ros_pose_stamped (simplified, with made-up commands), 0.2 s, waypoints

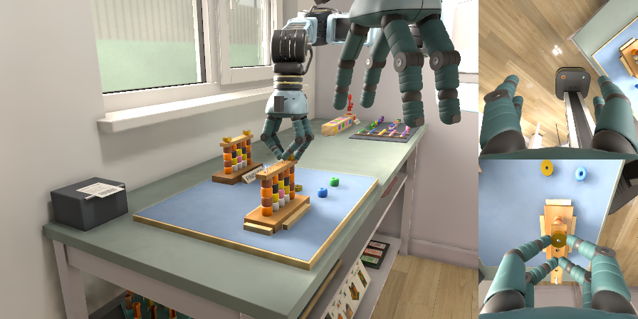R 421 -188 143, 6 6 -100, -72 69 0, 18, tips 18 -16 131, 19 18 131, -19 6 127, -19 -6 127. L 446 185 289, 0 0 -100, 0 -100 0, 112, tips 19 66 131, 19 -66 131, -19 -66 131, -19 66 131. Base. Camera 684 526 337, -21 -94 -26, -97 23 -4
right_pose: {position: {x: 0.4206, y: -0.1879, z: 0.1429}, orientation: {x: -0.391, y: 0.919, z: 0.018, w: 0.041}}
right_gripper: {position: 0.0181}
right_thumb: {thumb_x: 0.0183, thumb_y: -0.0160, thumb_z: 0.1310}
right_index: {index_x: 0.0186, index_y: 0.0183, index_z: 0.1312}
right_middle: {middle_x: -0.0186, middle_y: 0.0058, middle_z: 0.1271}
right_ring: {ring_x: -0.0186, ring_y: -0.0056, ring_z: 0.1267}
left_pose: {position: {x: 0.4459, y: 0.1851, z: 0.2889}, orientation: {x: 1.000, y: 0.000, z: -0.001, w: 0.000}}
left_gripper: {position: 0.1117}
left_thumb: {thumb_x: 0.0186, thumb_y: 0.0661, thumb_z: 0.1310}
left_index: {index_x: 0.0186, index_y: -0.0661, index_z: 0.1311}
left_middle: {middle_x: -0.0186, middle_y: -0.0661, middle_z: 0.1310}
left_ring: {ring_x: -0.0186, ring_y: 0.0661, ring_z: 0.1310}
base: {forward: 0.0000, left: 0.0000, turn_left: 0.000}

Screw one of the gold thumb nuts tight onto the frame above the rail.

right_pose: {position: {x: 0.4231, y: -0.1898, z: 0.1434}, orientation: {x: -0.310, y: 0.950, z: 0.014, w: 0.042}}
right_gripper: {position: 0.0021}
right_thumb: {thumb_x: 0.0184, thumb_y: -0.0015, thumb_z: 0.1247}
right_index: {index_x: 0.0176, index_y: -0.0056, index_z: 0.1207}
right_middle: {middle_x: -0.0186, middle_y: -0.0027, middle_z: 0.1229}
right_ring: {ring_x: -0.0186, ring_y: 0.0029, ring_z: 0.1220}
left_pose: {position: {x: 0.4462, y: 0.1850, z: 0.2888}, orientation: {x: 1.000, y: 0.000, z: 0.000, w: 0.000}}
